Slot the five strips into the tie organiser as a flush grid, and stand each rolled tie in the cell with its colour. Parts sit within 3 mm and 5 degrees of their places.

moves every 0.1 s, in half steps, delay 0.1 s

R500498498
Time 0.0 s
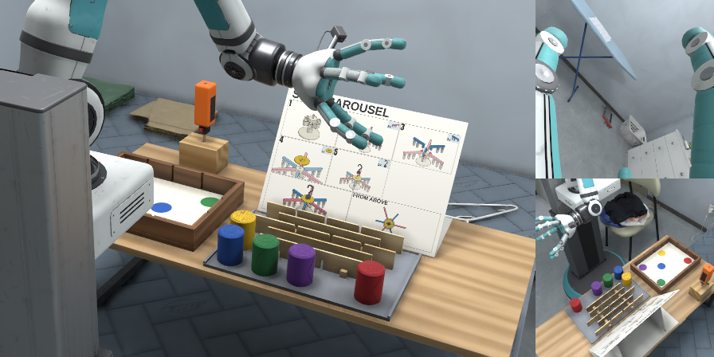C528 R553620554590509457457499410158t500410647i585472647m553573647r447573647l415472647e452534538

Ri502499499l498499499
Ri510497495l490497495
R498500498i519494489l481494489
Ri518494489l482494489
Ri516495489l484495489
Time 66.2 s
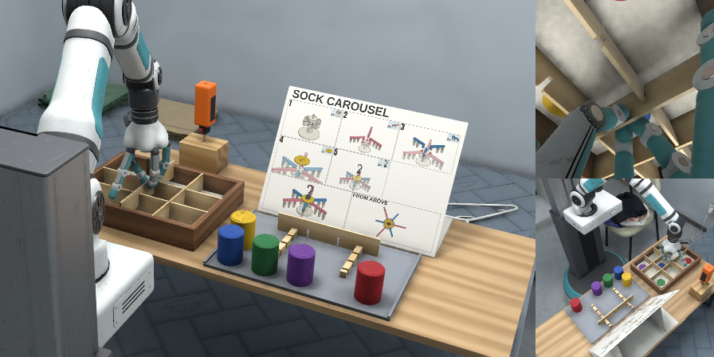C528 R444719659505600494592493462001t500493646i600467640m505507647r494507647l400467640e435596580

Ri496502503l501501501
Rr514480483l503501502
hold
Rt500517488i500500499m489487489r511484488l501500500
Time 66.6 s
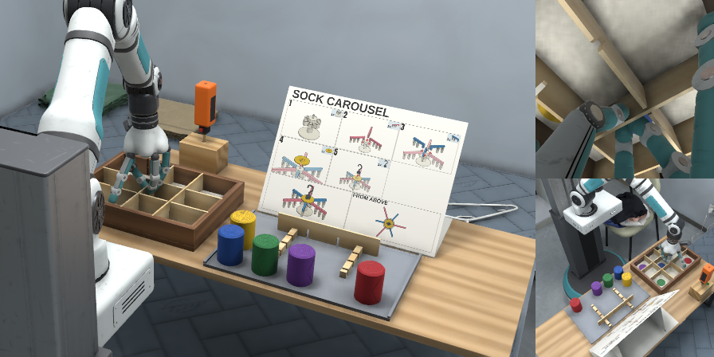C528 R444721659505600494592493462001t500493646i597469642m505507647r494507647l401468640e435597581

Rt500506497i501499499m496495497r504494497l498499499
Rt500499500m500501500r500501500l497499498
Rm500501500
Rt500500499m500501499r500501499
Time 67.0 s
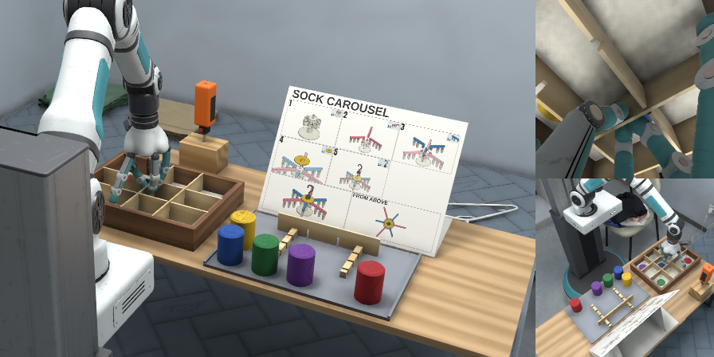C528 R444721659505600494592493462004t500491647i597468641m506508647r493508648l401468640e435597581

Rt500500499m500501499r500501499
Rt500498499m501502499r499502499
Rt500494500i505499497m503505500r497505500l496499497
Rt500491499i510497493m504505500r497506499l492497493
R500498498t500493500i509497493m503504500l491497493
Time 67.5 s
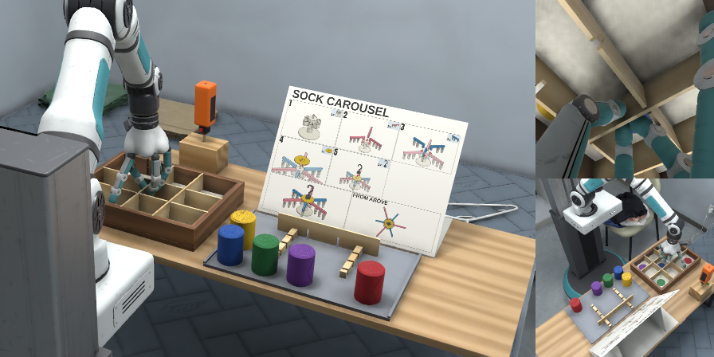C528 R445722659505600494592493462011t500487646i600468640m508511646r491511647l399467639e435597581

Rt500497500l495498496
Ri506498495m503503501r500501500l494498495
R500496498i508498493l491497493
R500478498i509497492m504503502l491497492
R502456496504498500500i510497492l490497492
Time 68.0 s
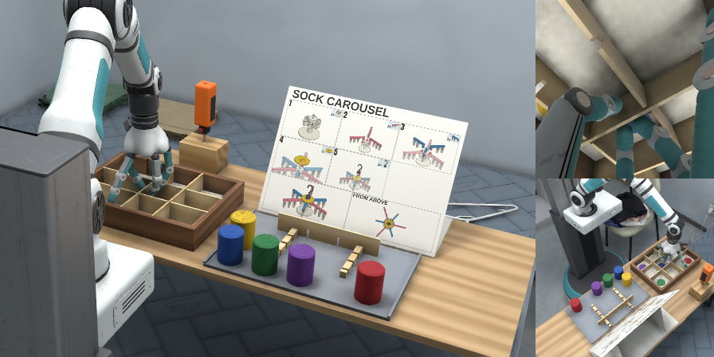C528 R445721659505600494592493462018t500482646i603466637m509513646r490514646l398466638e435597581

R515438492516494500500i510497491m501501501l491498492
R532432486529486498500i505499495m499499500l496499497
R551434476537476495500i503499497l499500499
R570444469540470489500i501500499
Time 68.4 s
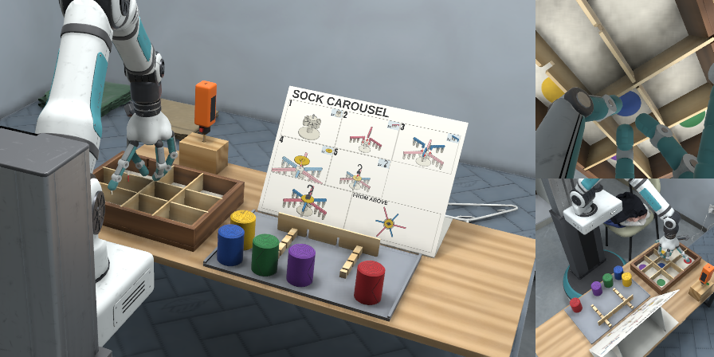C528 R448710658506600506594497467020t500482646i612463630m511515647r490514646l386463628e436588571

R585456464534466482500
R591464463529462477500l498499498
R595472464521460474500l498499498
R598478462512462471500l497499497
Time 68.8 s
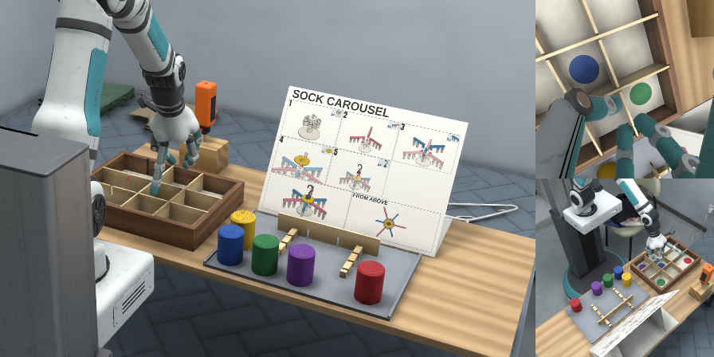C528 R466699652512593535599491491019t500482646i613463629m511514647r490514646l390464632e439577553

R598482462504462470500
R598486462498462469500
R600490462492464469500
R599492464488464470500
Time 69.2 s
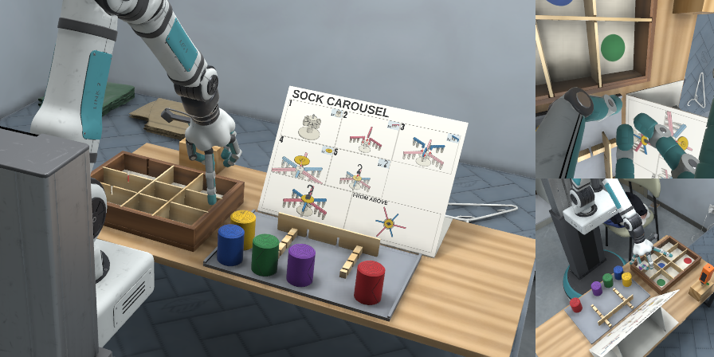C528 R488695644519588544593470520019t500482646i613463629m511514647r490514646l389464631e443575546

R599496464483464472500
R601498462481464473500
R601502462481464477500
R599504464480464479500
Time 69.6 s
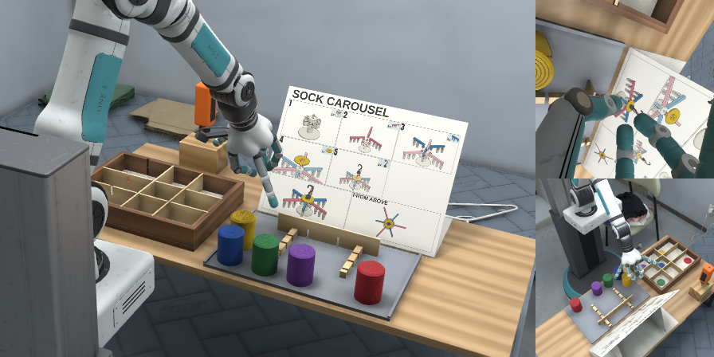C528 R510695637526588541576455548019t500482646i613463629m511514647r490514646l389464631e449576545

R597510464484464484500
R595514466487462488500
R587522467491464491500
R578528470495468493500
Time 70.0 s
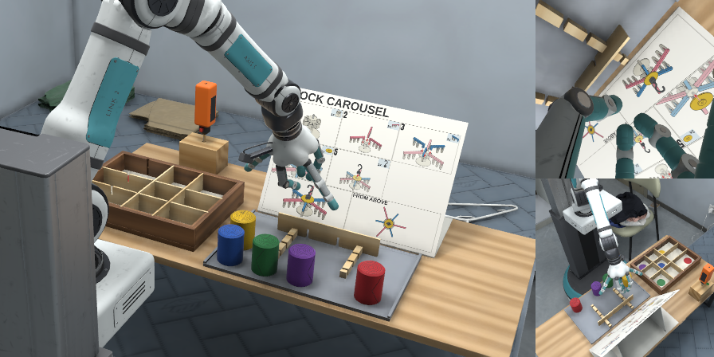C528 R532697629525589537553455572019t500482646i613463629m511514647r490514646l389464631e459580547

R559532477500474498500
R538534485504482502500
R519524492502490500500
R504508497
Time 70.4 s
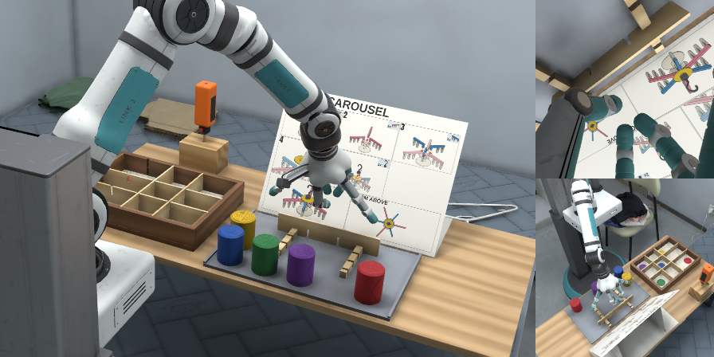C528 R546705624518589541537455581019t500482646i613463629m511514647r490514646l389464631e471586549

hold
hold
hold
hold
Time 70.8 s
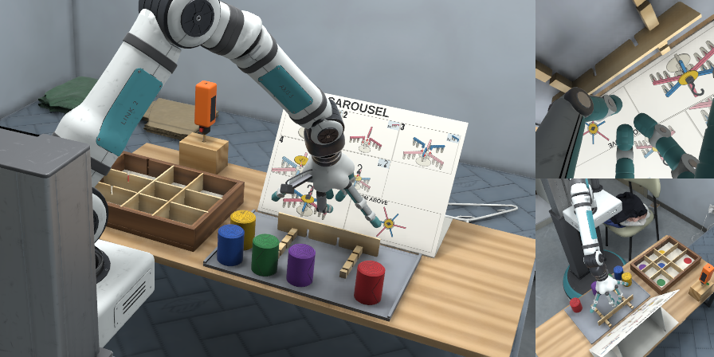C528 R546706624518589541536455582019t500482646i613463629m511514647r490514646l389464631e472587549

hold
R496498500
hold
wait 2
R498514498
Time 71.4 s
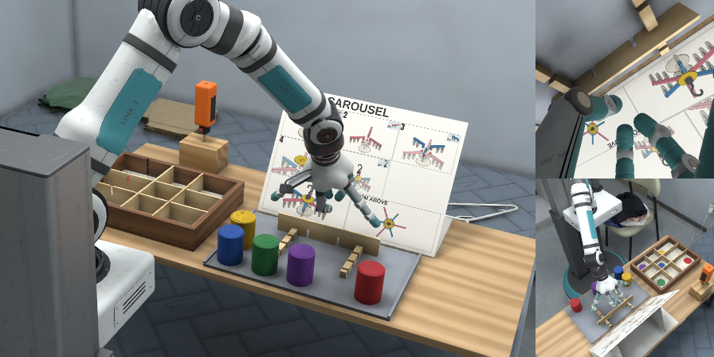C528 R546706624518589541536455582019t500482646i613463629m511514647r490514646l389464631e471586549

R498530498
R498538500
R498540500
R498540498
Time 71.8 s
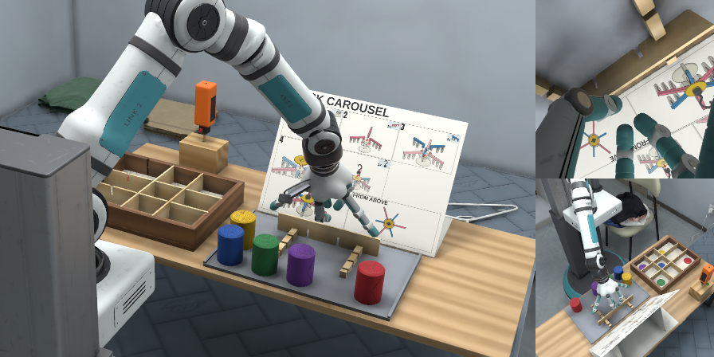C528 R546713624518589541536455582019t500482646i613463629m511514647r490514646l389464631e474589551

R498540498
R498532498
R498524498
R498512498
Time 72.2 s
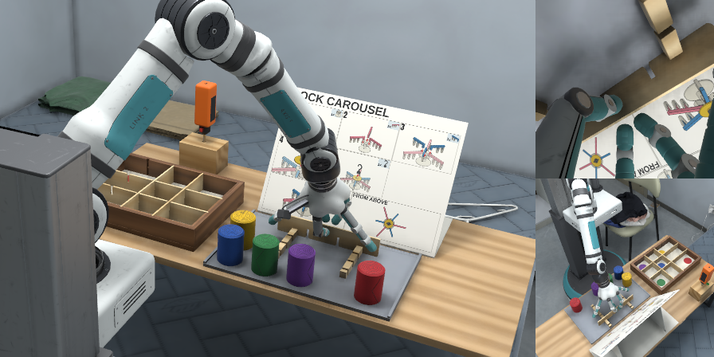C528 R546721624518589541536455582019t500482646i613463629m511514647r490514646l389464631e477593554

hold
R500498498
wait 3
Rt500503500m498497500r502498500
Rt500504500m497496500r502496500
Rt500504500m497496500r502496500
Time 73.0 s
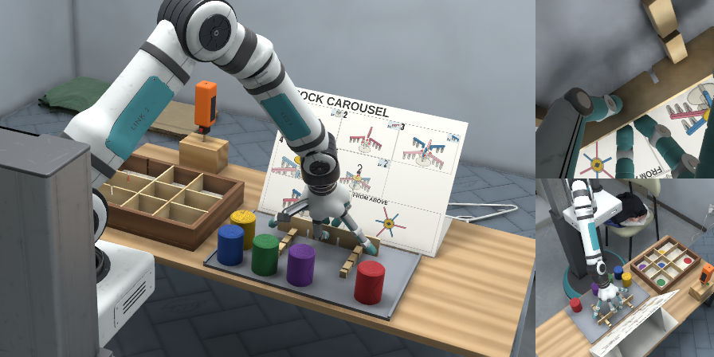C528 R546722624518589541536455582018t500483646i613463629m510514647r490514646l389464631e478593554

Rt500505500m496495499r503496500
Rt500504500m496495499r503496500
Rt500505500r503496500
Rt500503500m496495501r504496500
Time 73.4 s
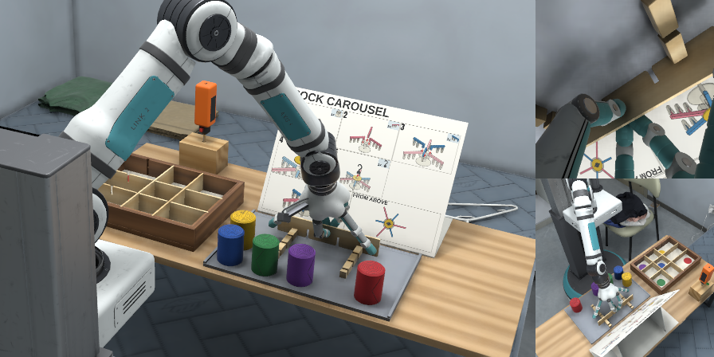C528 R546722624518589541536455582008t500488647i613463629m507509647r493510647l389464631e478593554

Rt500499500m499500499r505495501
Rt500503499i499500501m498498498r503497498l498500498
Rt500506496i496501504m496495495r504495495l501500500
Rt500508496i494502505m495494496r505495494l504501504
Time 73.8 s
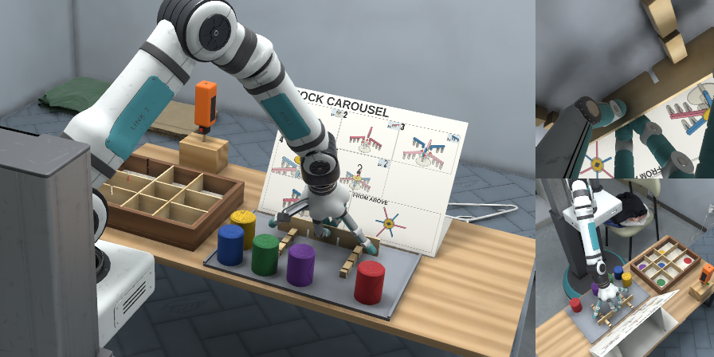C528 R546722624518589541536455582005t500489647i613463629m507508648r494507649l389464631e478593554

Ri494502505l506502505
R498492500t500507497i494502505m495494496r505494496l506502505
R498484500i494502505l505502504
R500474500i494502505m494494496l505502504
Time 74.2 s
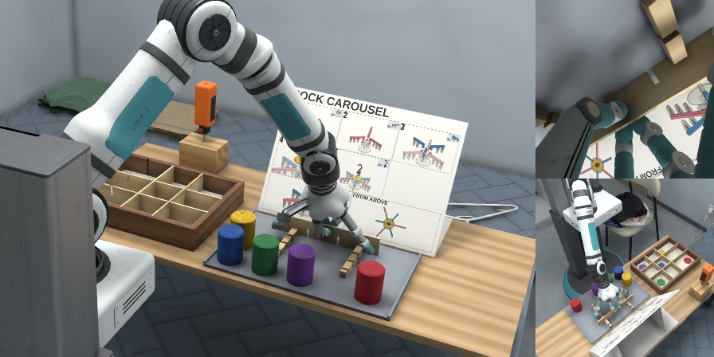C528 R546722624518589541536455582003t500490646i607465634m506507647r494507647l395466636e478593554

R500466500i494502504l503501502
R500458498i494502504
R498452498i494502504m495495496l501500501
R498446498t500507496i494502504r505495496
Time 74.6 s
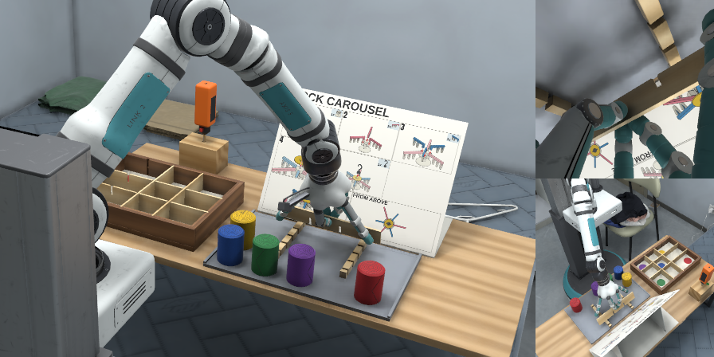C528 R546715624518589541535455582002t500491647i599468640m506507647r493507647l401468641e475590552

R498444498
R500448500i498501501
R500456500
R500470498
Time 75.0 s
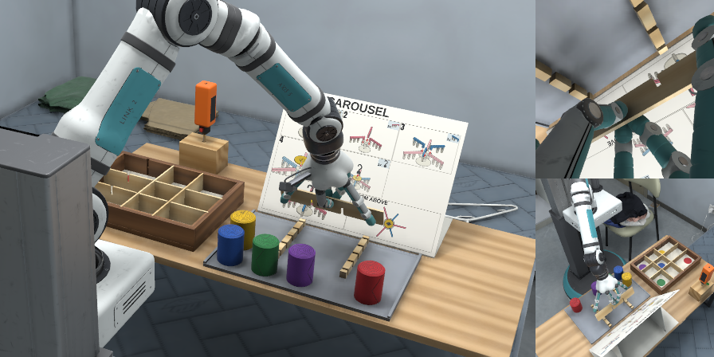C528 R546704624519589541536455582002t500491647i594469643m506507647r494507647l401468640e470586548

Ri498501501
R498496498
hold
Ri498500501
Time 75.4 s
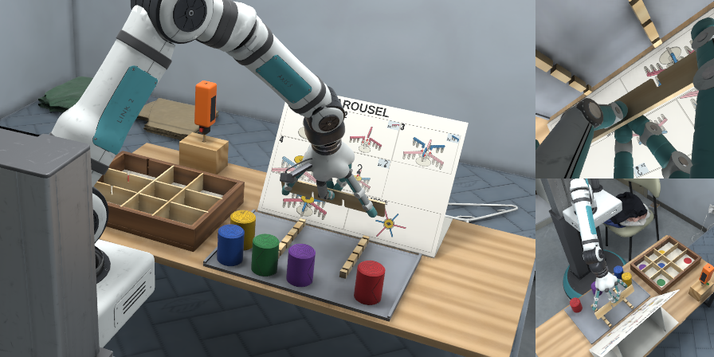C528 R546700624518589541536455582002t500491647i593470644m506507647r494507647l400468640e469584547

R492496503500496502500
R477494507500490502500
R460492513498484500500
R445492517496480500500
